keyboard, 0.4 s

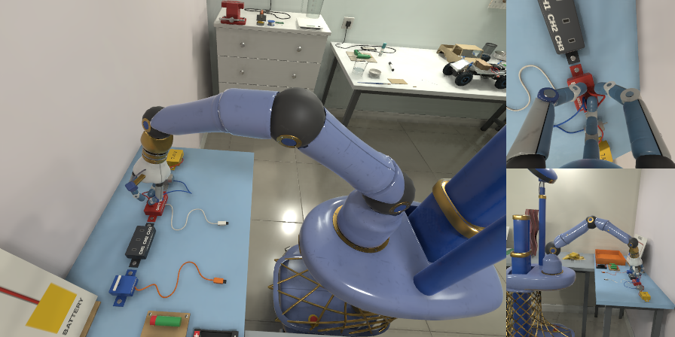R -272 569 416, -30 94 -16, -69 -10 71, 16, tips 0 -15 146, 13 8 146, -13 11 147. Base. Camera 635, 4 72 69, 100 -6 0

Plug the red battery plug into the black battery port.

> r9 x3 middle 1 -1 -1
